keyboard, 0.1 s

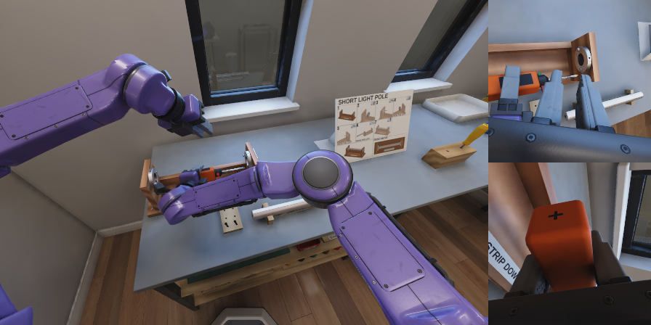R -157 482 420, 3 45 89, -12 -88 45, 46. L -112 286 415, 33 79 51, 93 -36 -5, 20. Base. Head 0 45. Camera 605, 0 71 71, 100 0 0

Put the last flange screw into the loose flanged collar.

R> f2 w2 x10 L> r2 e1
